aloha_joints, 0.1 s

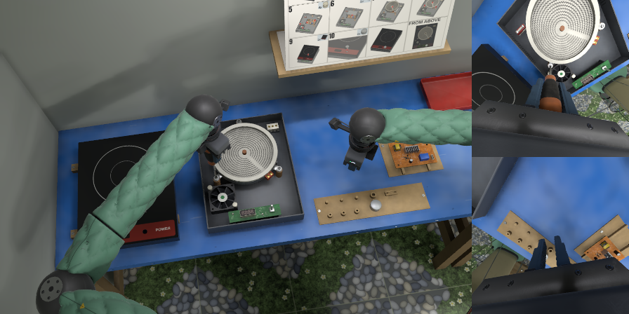R joints 65 43 -81 116 -111 90 23, 656 -120 117, 0 0 -100, 75 -66 0, 17. L joints 67 51 -71 107 76 -95 -6, 755 265 202, 0 0 -100, -86 -52 0, 29. Torso joints 767. Base. Camera 105 317 1415, 46 -8 -89, -26 -96 -5
[1.168, 0.886, -1.236, 1.860, 1.329, -1.652, -0.109, 0.26, 1.130, 0.744, -1.415, 2.018, -1.931, 1.577, 0.404, 0.16, 0.767, 0.000, 0.000, 0.000]

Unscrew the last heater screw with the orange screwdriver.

[1.132, 0.882, -1.195, 1.861, 1.310, -1.665, 0.388, 0.00, 1.130, 0.744, -1.415, 2.018, -1.931, 1.577, 0.403, 0.16, 0.767, 0.000, 0.000, 0.000]
